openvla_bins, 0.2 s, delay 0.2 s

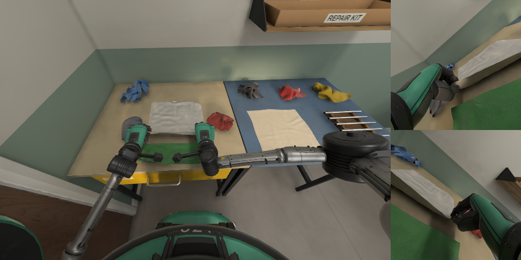R 16 13 600, -4 7 100, -5 -100 7, 0, tips 15 49 120, 22 55 125, 4 55 125, -13 50 122, -28 52 109. L -214 20 594, -2 7 100, 5 100 -7, 0, tips 15 -49 120, 21 -58 125, 4 -53 123, -12 -52 122, -28 -54 109. Base. Head 0 46. Camera 1301, 0 -61 -79

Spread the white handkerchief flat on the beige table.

128 132 129 139 129 128 0 128 128 128 128 128 128 128 128 128 128 128 128 128 128 128 128 133 128 140 128 128 0 128 128 128 128 128 128 128 128 128 128 128 128 128 128 128 128 128 128 128 128
